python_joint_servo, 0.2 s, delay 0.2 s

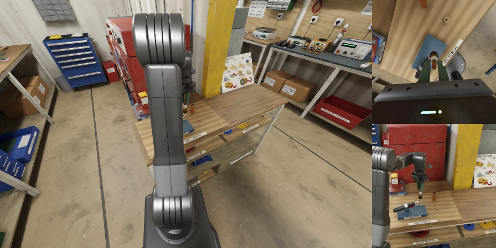R joints 6 32 74 0 74 -151, 567 -122 1080, 0 -1 -100, -58 -81 1, 18. Torso joints 477. Camera -87 -15 1524, 72 -12 -69, -17 -99 0
arm.servo_j([0.107, 0.553, 1.292, -0.006, 1.299, -2.628])
arm.gripper.move(0.018)
torso.move(0.477)

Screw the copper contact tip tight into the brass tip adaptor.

arm.servo_j([0.111, 0.554, 1.289, 0.002, 1.303, -2.788])
arm.gripper.move(0.000)
